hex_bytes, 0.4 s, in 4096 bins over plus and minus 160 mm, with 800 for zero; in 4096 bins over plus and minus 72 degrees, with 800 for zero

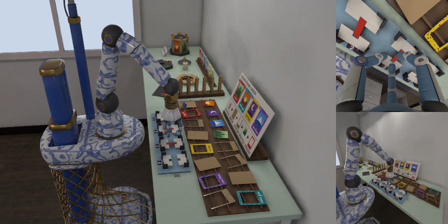R 15 829 1168, 1 100 2, 26 2 -97, 25, tips 0 -20 147, 18 10 147, -17 10 146. Base. Camera 895, 0 52 85, 100 0 0

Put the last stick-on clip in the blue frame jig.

9312F58057F47F74BBCF9800800800800800800800800800800800800
